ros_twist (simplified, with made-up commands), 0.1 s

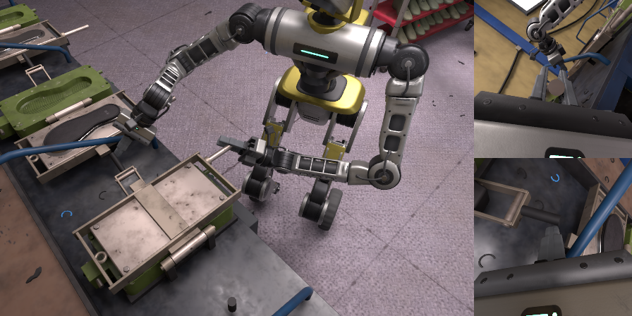R 465 -443 118, 59 -40 -70, 19 -78 60, 0. L 295 -188 118, 32 -88 36, -17 -43 -89, 18. Camera 898 159 876, -57 -28 -77, -44 90 0

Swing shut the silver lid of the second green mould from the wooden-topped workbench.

right_twist: {linear: {x: 0.055, y: -0.047, z: -0.085}, angular: {x: -0.04, y: 0.03, z: -0.04}}
right_gripper: {position: 0.000}
left_twist: {linear: {x: -0.002, y: -0.002, z: -0.018}, angular: {x: 0.00, y: 0.00, z: 0.00}}
left_gripper: {position: 0.001}
